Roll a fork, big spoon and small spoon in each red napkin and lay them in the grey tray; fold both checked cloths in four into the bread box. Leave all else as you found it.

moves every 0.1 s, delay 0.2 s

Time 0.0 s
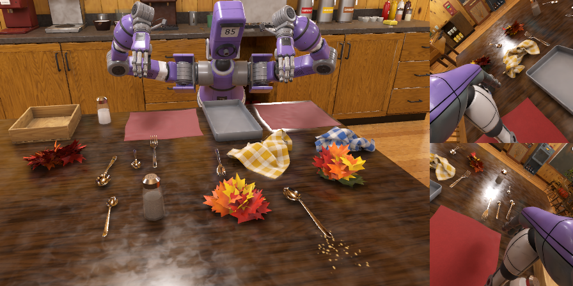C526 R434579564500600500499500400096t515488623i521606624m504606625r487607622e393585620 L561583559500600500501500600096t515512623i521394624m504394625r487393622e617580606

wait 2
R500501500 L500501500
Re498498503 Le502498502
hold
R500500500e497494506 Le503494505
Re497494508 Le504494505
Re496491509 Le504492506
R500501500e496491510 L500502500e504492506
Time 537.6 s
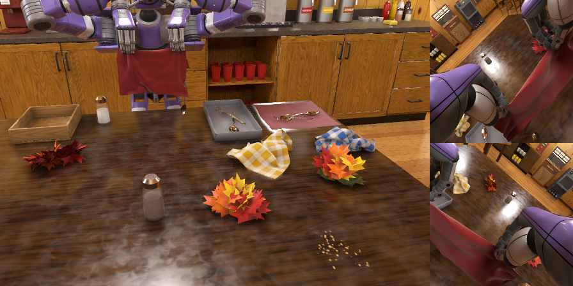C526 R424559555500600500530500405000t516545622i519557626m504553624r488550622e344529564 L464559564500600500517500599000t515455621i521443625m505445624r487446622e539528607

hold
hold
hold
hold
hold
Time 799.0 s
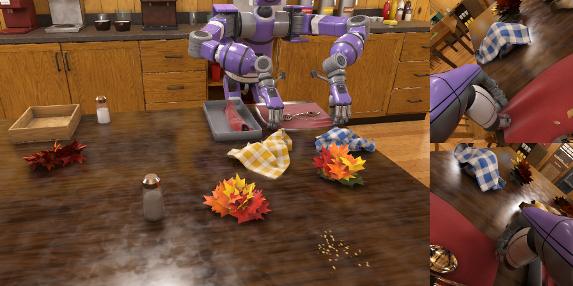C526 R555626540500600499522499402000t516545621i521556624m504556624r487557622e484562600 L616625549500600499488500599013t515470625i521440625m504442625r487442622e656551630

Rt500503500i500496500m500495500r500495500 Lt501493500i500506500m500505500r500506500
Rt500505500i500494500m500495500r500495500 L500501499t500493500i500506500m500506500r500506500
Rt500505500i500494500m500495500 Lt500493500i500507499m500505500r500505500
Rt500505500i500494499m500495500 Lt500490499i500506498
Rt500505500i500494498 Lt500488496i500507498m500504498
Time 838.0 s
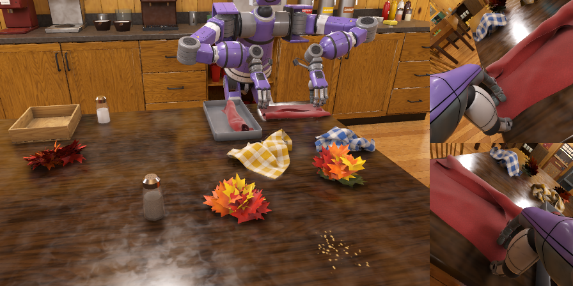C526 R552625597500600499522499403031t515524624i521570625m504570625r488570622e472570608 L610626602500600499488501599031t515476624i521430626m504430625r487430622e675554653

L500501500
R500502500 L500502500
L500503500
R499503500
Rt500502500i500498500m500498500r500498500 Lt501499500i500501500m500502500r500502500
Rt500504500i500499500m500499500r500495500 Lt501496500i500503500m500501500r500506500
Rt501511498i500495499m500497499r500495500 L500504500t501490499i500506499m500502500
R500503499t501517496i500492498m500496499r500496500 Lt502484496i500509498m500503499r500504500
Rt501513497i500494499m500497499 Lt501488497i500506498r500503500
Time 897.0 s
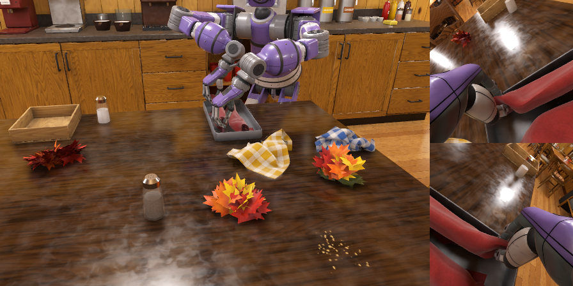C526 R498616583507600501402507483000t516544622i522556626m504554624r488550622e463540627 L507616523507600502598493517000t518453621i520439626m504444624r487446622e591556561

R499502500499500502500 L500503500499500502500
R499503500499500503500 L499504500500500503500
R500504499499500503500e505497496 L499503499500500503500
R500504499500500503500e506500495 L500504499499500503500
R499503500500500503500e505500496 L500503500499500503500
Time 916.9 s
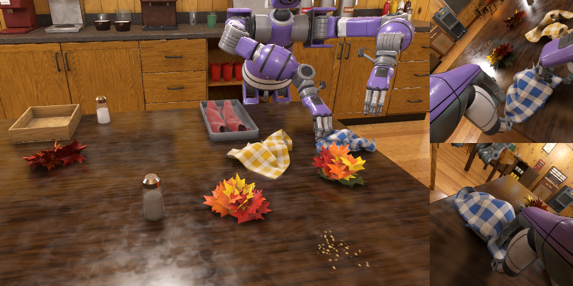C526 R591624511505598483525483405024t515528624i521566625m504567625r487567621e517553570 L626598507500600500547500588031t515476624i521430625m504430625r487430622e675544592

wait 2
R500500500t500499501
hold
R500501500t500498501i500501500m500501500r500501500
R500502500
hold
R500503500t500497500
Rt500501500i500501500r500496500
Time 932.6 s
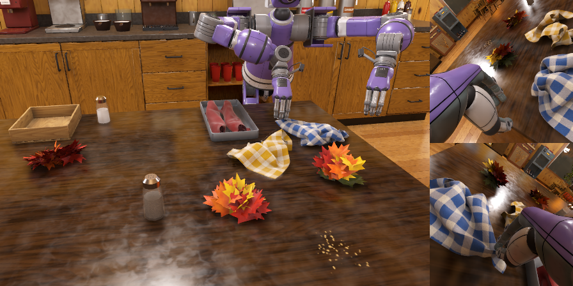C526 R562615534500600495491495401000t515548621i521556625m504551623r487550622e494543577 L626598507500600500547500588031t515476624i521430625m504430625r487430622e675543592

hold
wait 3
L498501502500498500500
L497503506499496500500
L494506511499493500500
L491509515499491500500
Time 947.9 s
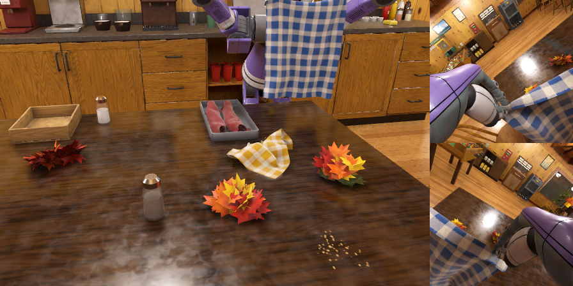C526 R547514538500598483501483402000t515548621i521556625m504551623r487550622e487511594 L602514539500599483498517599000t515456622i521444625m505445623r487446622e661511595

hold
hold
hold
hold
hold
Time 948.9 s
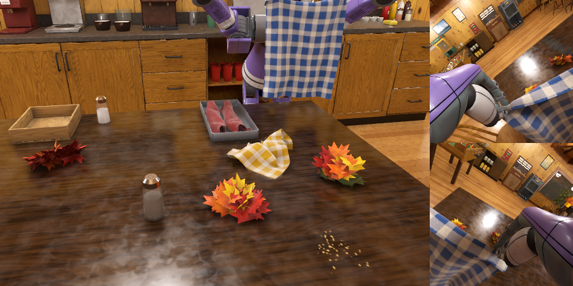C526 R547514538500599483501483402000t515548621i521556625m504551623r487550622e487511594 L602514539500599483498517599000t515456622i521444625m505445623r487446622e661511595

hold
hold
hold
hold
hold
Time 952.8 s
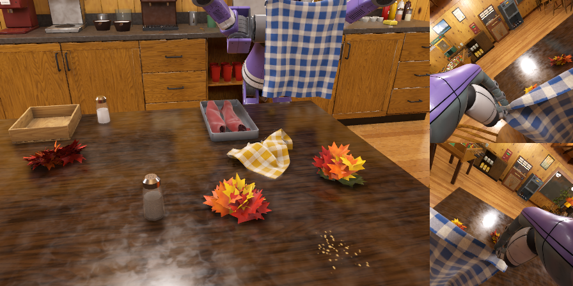C526 R547514538500599483501483402000t515548621i521556625m504551623r487550622e487511594 L602514539500599483498517599000t515456622i521444625m505445623r487446622e661511595

B499492502
B499490503
B499487503
B499485504
B499483504
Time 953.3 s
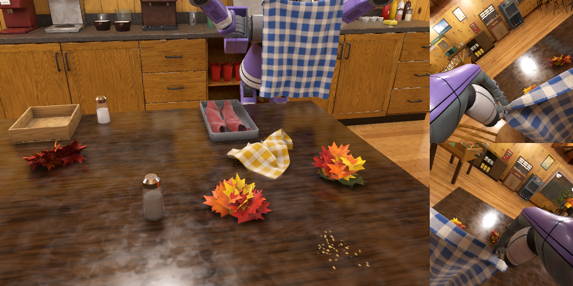C526 R544514538500598483502483402000t515548621i521556625m504551623r487550622e484511594 L599514539500599483498517599000t515456622i521444625m505445623r487446622e658511596

B499482505
B499479505
B499478506
B499476506
B499474507
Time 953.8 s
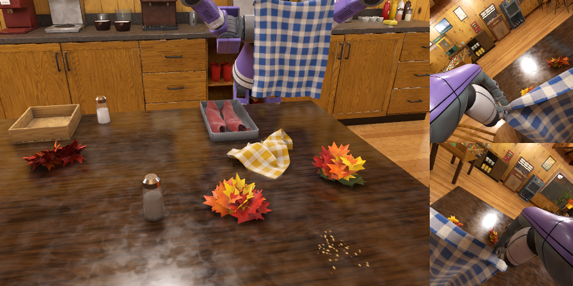C526 R536514538500599483504483402000t515548621i521556625m504551623r487550622e476511593 L591514540500599483496517599000t515456622i521444625m505445623r487446622e650511597

B499472507
B498470508
B498469508
B498468508
B498467508
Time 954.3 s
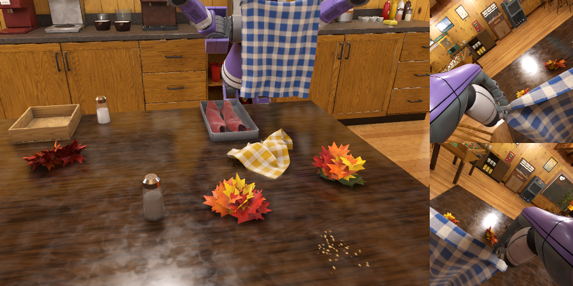C526 R525514538501599483506483402000t515548621i521556625m504551623r487550622e464511591 L580514541500599483493517598000t515456622i521444625m505445623r487446622e638511600

B498465509
B498463510
B498463510
B498462510
B498461510
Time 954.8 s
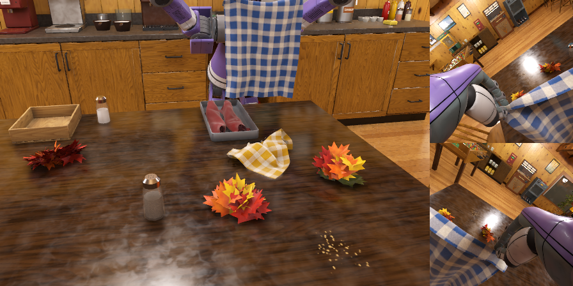C526 R511514537501599483509483402000t515548621i521556625m504551623r487550622e448511588 L566514542501599483490517598000t515456622i521444625m505445623r487446622e622511603

B498460510
B498459510
B498458511
B498458511
B498458511
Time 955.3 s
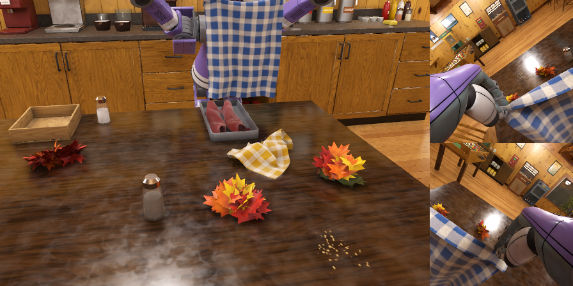C526 R495514536502599483513483402000t515548621i521556625m504551623r487550622e431511584 L550514543501599483487517598000t515456622i521444625m505445623r487446622e604511605

B498458511
B498458511
B498459511
B498459510
B498458510
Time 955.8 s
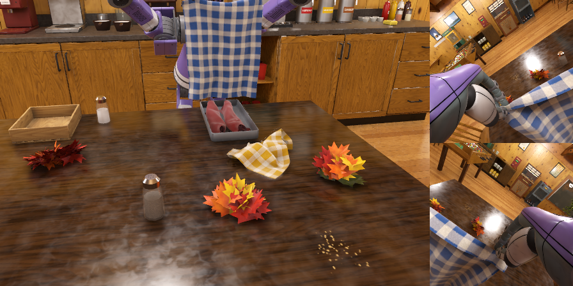C526 R478514533503599483517483403000t515548621i521556625m504551623r487550622e412511579 L533514542502599483483517597000t515456622i521444625m505445623r487446622e584511607

B498458511
B498460511
B498461510
B498462510
B498462510
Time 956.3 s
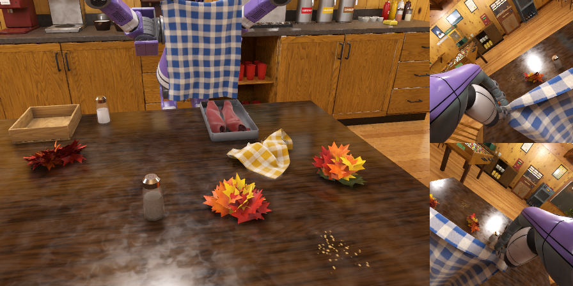C526 R462514530503599483521483404000t515548621i521556625m504551623r487550622e394511574 L516514542503599484479517596000t514456622i521444625m505445623r487446622e564511608

B498463510
B498464509
B498466509
B499466508
B499467508
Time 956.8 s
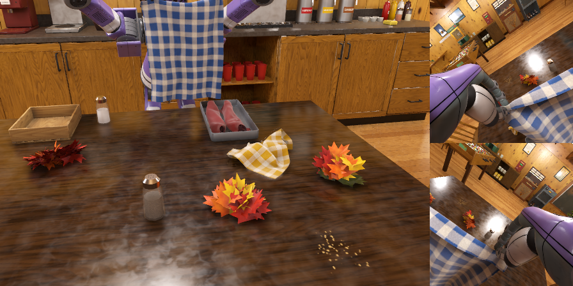C526 R449514527504599483524483404000t515548621i521556625m504551623r487550622e378511568 L502514541503599484476517596000t514456622i521444625m505445623r487446622e547511609

B498469508
B498471508
B499474507
Ri499487495 B499475506
B499476506
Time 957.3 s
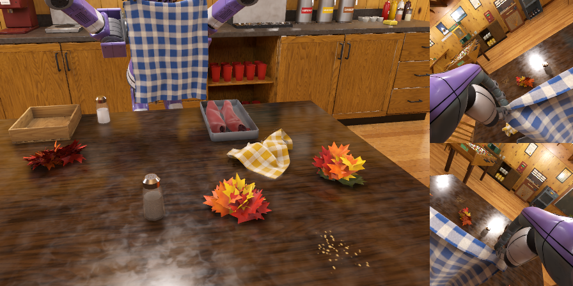C526 R435514524505598483527483405000t515548621i521556625m504551623r487550622e364511563 L488514539504599484473517595000t514456622i521444625m505445623r487446622e532511609

B499478506
B499481505
B499483504
B499484504
B499486504
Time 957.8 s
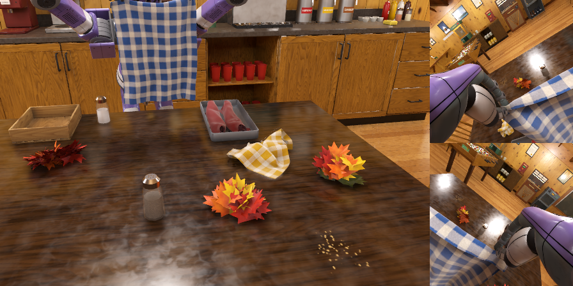C526 R427514522505598483529483406000t515548621i521556625m504551623r487550622e355511559 L480514538504599484471517594000t514456622i521444625m505445623r487446622e521511608

B499488503
B499491502
B499493502
B500495502
hold
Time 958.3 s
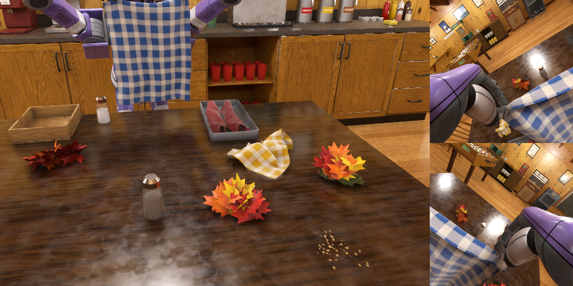C526 R422514520505599483530483406000t515548621i521556625m504551623r487550622e349511556 L475514537504599484470517594000t514456622i521444625m505445623r487446622e515511608

L500500500
hold
hold
hold
hold
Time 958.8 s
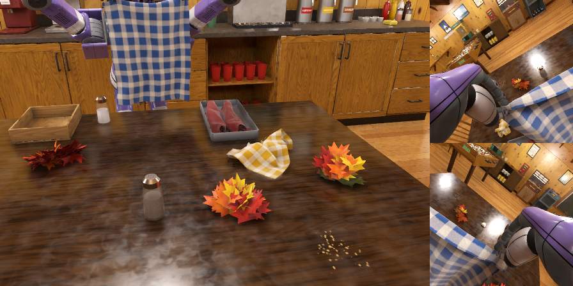C526 R422514520505599483530483406000t515548621i521556625m504551623r487550622e348511556 L474514537504599484469517594000t514456622i521444625m505445623r487446622e514511608

hold
hold
hold
hold
hold
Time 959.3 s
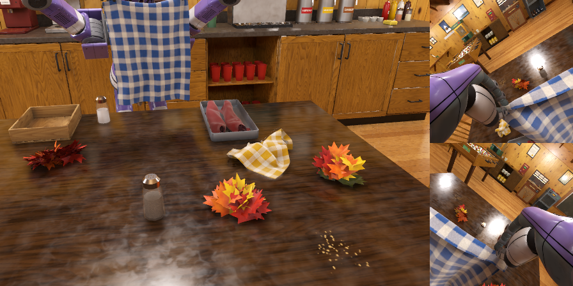C526 R422514520505599483530483406000t515548621i521556625m504551623r487550622e348511556 L474514537504599484469517594000t514456622i521444625m505445623r487446622e514511608

hold
hold
hold
hold
hold
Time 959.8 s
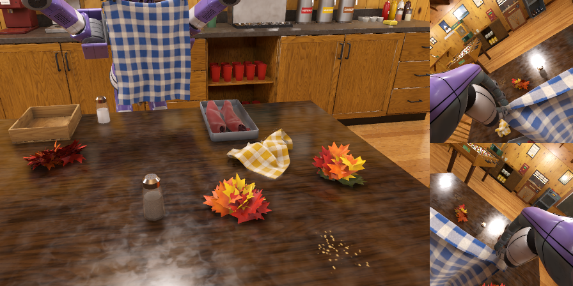C526 R422514520505599483530483406000t515548621i521556625m504551623r487550622e348511556 L474514537504599484469517594000t514456622i521444625m505445623r487446622e514511608

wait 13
R498502499500499500500 L498502501
R496505499501498500500 L495505502
R492509497501497500500 L490509503501500500500
R490513496501496501500 L486511504502499501500
R487517495502495501500 L482515505503499501500
R485519495503493501500 L479517506
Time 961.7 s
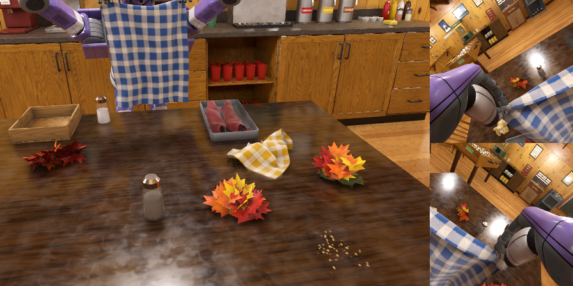C526 R420516519505599484533483407000t515548621i521556625m504551623r487550622e346513555 L471516538504599485469516594000t514456622i521444625m505445623r487446622e514511607

R484520494503493501500 L478518506502500500500
R484519494502493501500 L478518506503499501500
R484519495502493501500 L479518506503499501500
R483520495503493501500 L479519506503499501500
R484520494503494501500 L479518506
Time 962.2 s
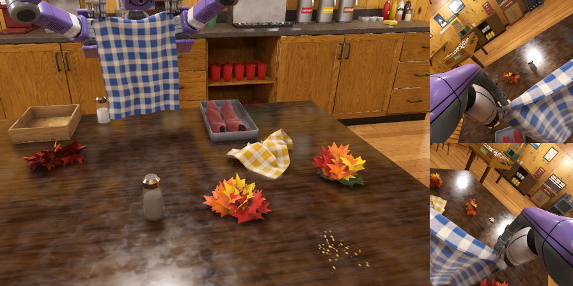C526 R412526517505599489545488411000t515548621i521556625m504551623r487550622e337521555 L460526541503599489467511594000t514456622i521444625m505445623r487446622e511512604

R485520494503494501500 L479518506503500501500e492498493
R487520494502494501500 L482519505
R489518494501495501500 L486518503502499500500
R494519494501496501500e491509503 L491518500
R498519493 L496518497501500501500
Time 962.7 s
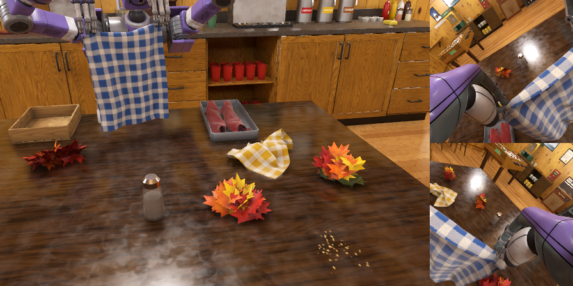C526 R404537514504600494555493417000t515548621i521556625m504551623r487550622e328530556 L450535544502600493467507594000t514456622i521444625m505445623r487446622e508512599

R503517492 L502517494
R507514491 L506514492
R508512489 L508512489
R508511488 L509511488
R509510487 L510510487
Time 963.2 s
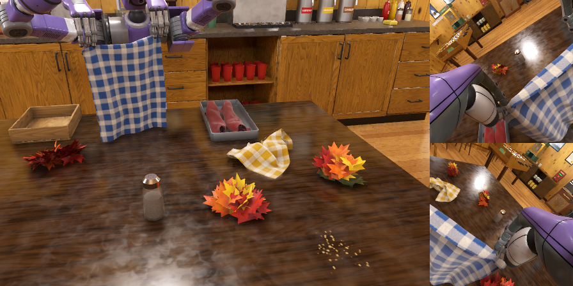C526 R404546510504600495557494418000t515548621i521556625m504551623r487550622e326534556 L450544542502600494466506594000t514456622i521444625m505445623r487446622e508516597

R510509487 L510509487
R510509487 L510509487
R509510487 L509510487
R509511487 L509511486
R509512487 L509512487
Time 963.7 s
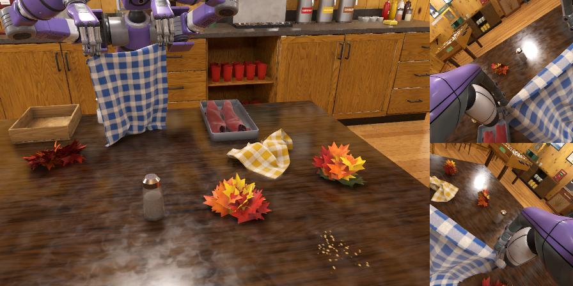C526 R409551503503600495557494418000t515548621i521556625m504551623r487550622e330536552 L455549535502600494466506594000t514456622i521444625m505445623r487446622e510521596

R510512486 L509512487e503505500
R510513486 L510513487
R509513487 L510512486
R510514487e508502496 L510514486
R510514486 L510514486
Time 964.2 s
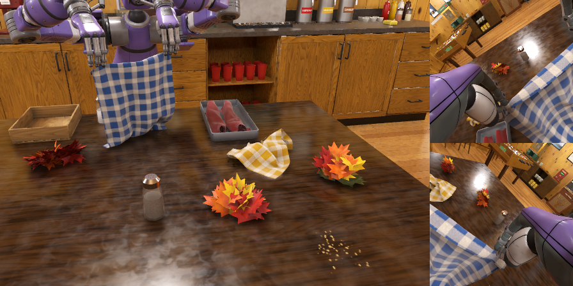C526 R414558496503600495557494418000t515548621i521556625m504551623r487550622e335538549 L460556528502600495466506594000t514456622i521444625m505445623r487446622e512525595

R510514486 L510514487
R510515486 L510515486
R510514486 L510515486
R510515486 L510515486
R510515486 L510515486
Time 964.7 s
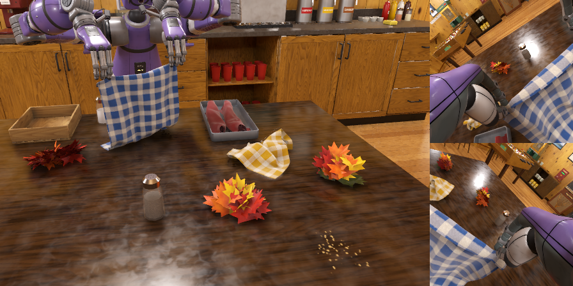C526 R419565488503600495557494418000t515548621i521556625m504551623r487550622e341540546 L465563520502600495466506594000t514456622i521444625m505445623r487446622e513530594

R510515486 L510515486
R510515486 L510515486
R510515485 L510515485
R510515485 L510516485e499507497
R510515486 L510515486e499504498
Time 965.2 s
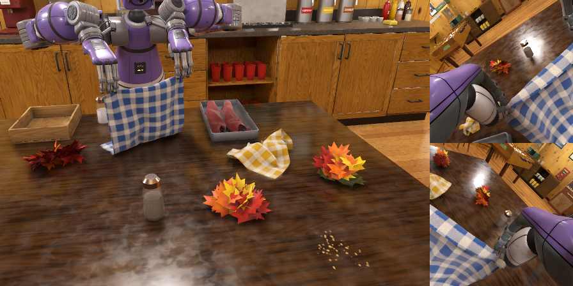C526 R424572481503600495557494418000t515548621i521556625m504551623r487550622e348544544 L470570513502600495466506594000t514456622i521444625m505445623r487446622e514535592

R510515487e515504496 L510514487e498506498
R509514488e515503496 L509513487
R508510489e512503498 L508511489
R505508492 L506508492
R503505495 L504506496
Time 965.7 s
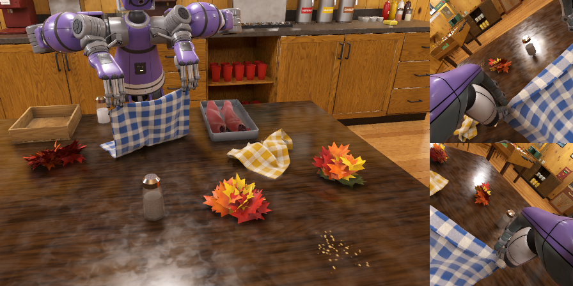C526 R430580473503600495557494418000t515548621i521556625m504551623r487550622e355547541 L475579505502600495466506594000t514456622i521444625m505445623r487446622e513539591

R501502497
hold
hold
hold
hold
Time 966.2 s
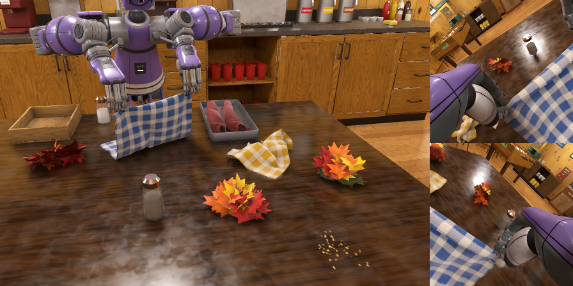C526 R431582471503600495557494418000t515548621i521556625m504551623r487550622e358548541 L477581503502600494466506594000t514456622i521444625m505445623r487446622e513540590

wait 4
R500501502 L499501501
R499503503 L497503503500499500500
R496506505501500500500 L496506506500498500500
R494508508 L494508509501497500500
R493509510 L492510512501497500500
R492510511501499501500 L491512514501496500500
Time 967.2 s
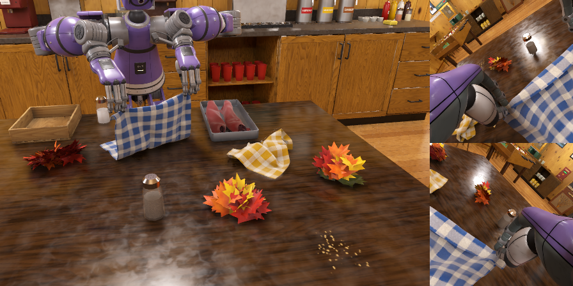C526 R430584473503600495557494418000t515548621i521556625m504551623r487550622e357548541 L476582505502600494465506593000t514456622i521444625m505445623r487446622e513541590

R492511512 L491512514501496500500
R492512512 L491512514501496500500
R492512512 L490512514501497500500
R492511511501500501500t500491504i500499501m500501502r500498500 L491512513501497501500
R495506507t500494504i500496500m500498502r500497500 L495507508
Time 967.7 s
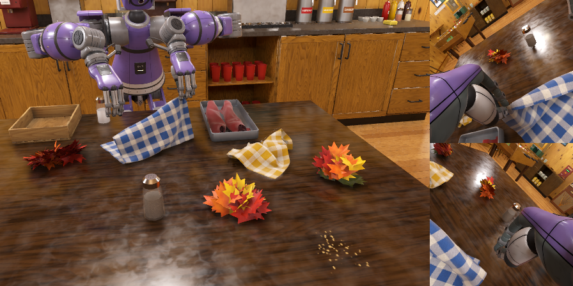C526 R426589479503600496557495418000t515549620i521554625m504552623r487550622e349551543 L471588512502600496459505591000t514456622i521444625m505445623r487446622e514543591

Rt501493503i500497499m500502501r500501500 L498503503501499500500
Rt501504499i500493497m500498499
Rt502512495i499489496m500496498
Rt501504499i499495499m500497500
Rt501501500i499496499m500499500
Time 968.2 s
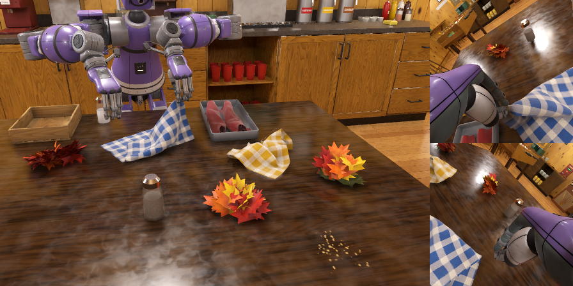C526 R424592482502600497557496418000t514544623i521553625m504552625r487550621e346552544 L469591515502600497456503590000t514456622i521444625m505445623r487446622e514544590

hold
Rt501501500i500497499
hold
Rt501502499
Ri500497499
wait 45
R499501501t501500500i500498499m501500500r500501500 L501503500
R498502503500499500500t501492501i500505500m500507500r500508501 L501506499
R496504505t500483501i501514501m500518502r500517501 L503511498
R494506506499498500500t500481501i500515501m500513500r501514500 L504515498499500500500
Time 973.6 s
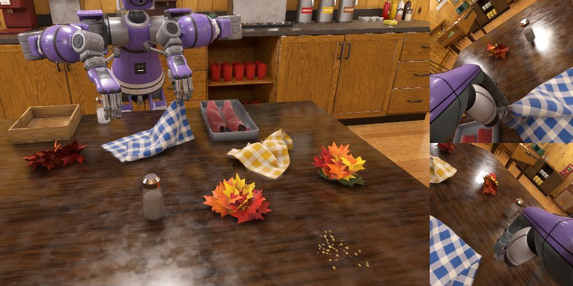C526 R424592482502600497557496418000t514543623i521553626m504551625r487551622e346552544 L469591515502600497456503590000t514456622i521444625m505445623r487446622e514544590

R493508508499497499500i500513500m500512500r501508499 L505520497
R492508510500497499500t500494500i499506499r500506499 L505523497
R491508510500497500500 L506524496500499500500
R491509510500497500500 L506523496499499500500
R491509510500496499500r500501500 L506524496e500509500
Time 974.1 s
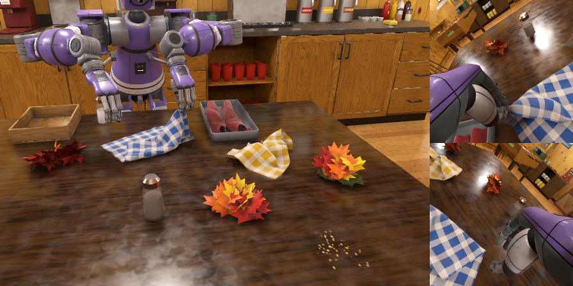C526 R421595486503600496561495421030t514524624i521569626m504569626r488567621e340555546 L471600514502600497456504590000t514456622i521444625m505445623r487446622e515550591

R491508509500496499500 L506523497
R492508509500497500500 L505521497
R494507508500498500500 L505518497
R495505505 L504513497499499499500
R497503503500499500500 L502508499
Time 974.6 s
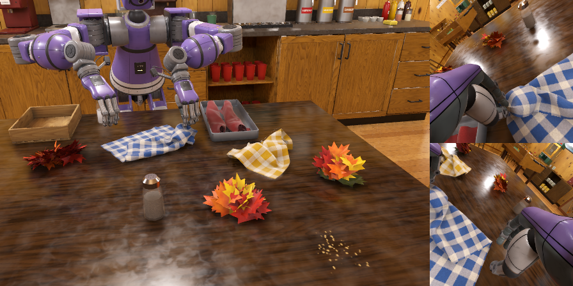C526 R417600491504600496565494425032t515523624i521570626m504570626r488571621e334557549 L474612512502600496455504589000t514456622i521444625m505445623r487446622e515555591

R498501502 L500504500
hold
R500500500 L500500500
hold
hold
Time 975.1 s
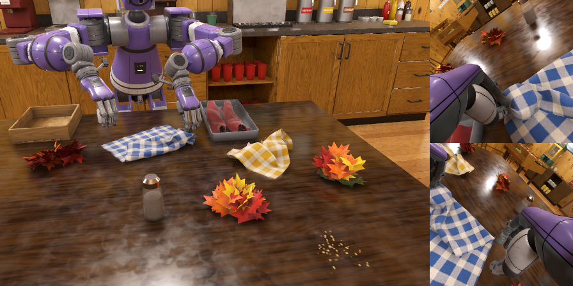C526 R415601493504600495566494426032t515523624i521570626m504570626r488571621e332557550 L475616511503600495455506589000t514456622i521444625m505445623r487446622e514558591

Lt502494497i499504498m500498500r500496500
Lt501509501i499494500m500491501r500492499
Lt501519503i500487501m499486502r500487500
Lt501521503i500486501r500491499
Lt500513502i500491501r500491500
Li500497500m500498500
hold
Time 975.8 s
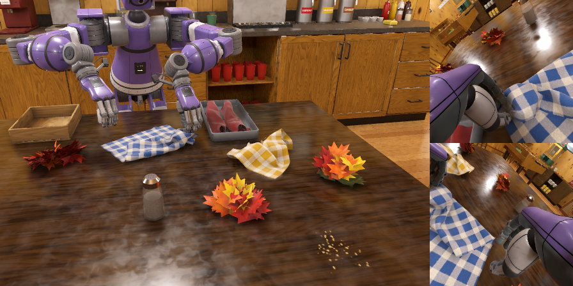C526 R415601493504600496566494425032t515523624i521570626m504570626r488571621e332557550 L475616511503600495455506589024t515472624i521433625m504432625r487435622e514557591

hold
hold
hold
hold
L500499500
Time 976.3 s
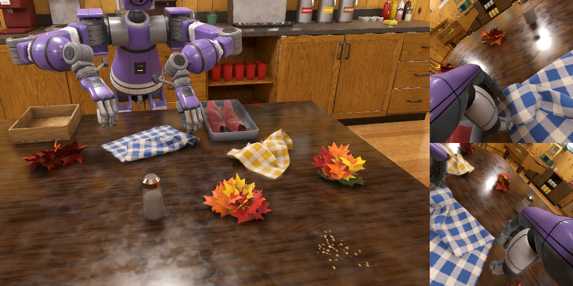C526 R415601493504600496566494425032t515523624i521570626m504570626r488571621e332557550 L475616511503600495455506589032t515477625i521430625m504430625r487430621e514557591

hold
L500498500
L500497500
R499501501 L500496501
R498502502 L499492502
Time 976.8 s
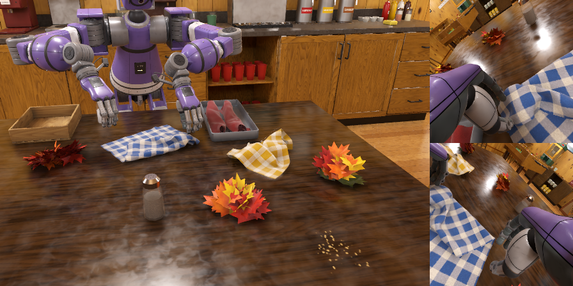C526 R415601493504600496566494425032t515523624i521570626m504570626r488571621e332557550 L475616511503600495455506589032t515477625i521430625m504430625r487430621e514557591

R497503503 L498488503
R497503504 L496484504
R497504505 L496482506e502488501
R496504505 L494482508
R496504505 L491486511
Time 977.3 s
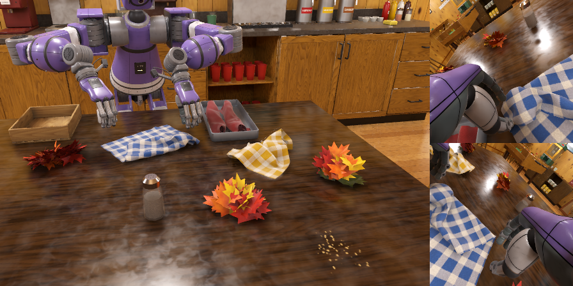C526 R414602494504600495566494425032t515523624i521570626m504570626r488571621e330558551 L474611513503600495455506589032t515476625i521430625m504430625r487430621e515555591

R496503505 L487491516
R497504505 L484496520500499500500
R496503504e495497503 L482500522500498500500
R496503505 L479502524
R496503505 L478503525501498500500e495499495
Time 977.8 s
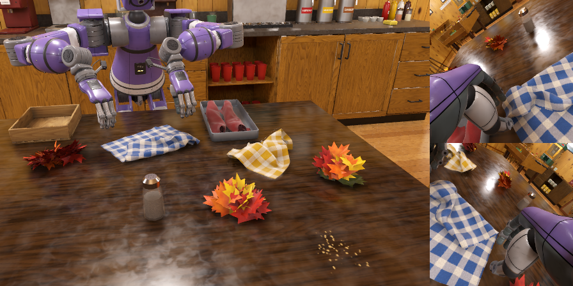C526 R412604496504600495566494425032t515523624i521570626m504570626r488571621e328559552 L469604520503600495454506589032t515476625i521430625m504430625r487430621e516552592

R497503505 L479504524501498500500e494499494
R498502504 L482503522
R498502503 L484502519500499500500
R498502502 L488502514
L492502509500499500500
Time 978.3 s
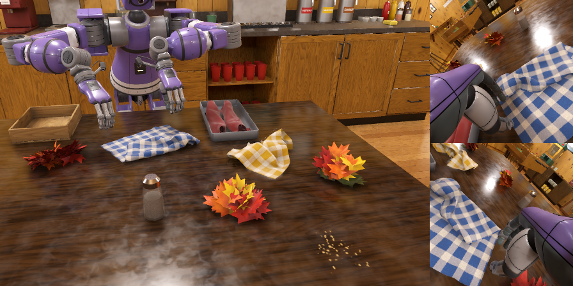C526 R410606499504600495566494425032t515523624i521570626m504570626r488571621e325558554 L458606532503600495451506587032t515476625i521430625m504430625r487430621e513552589

R500501501 L497501504
L499500501
hold
hold
R499503501 L500503501
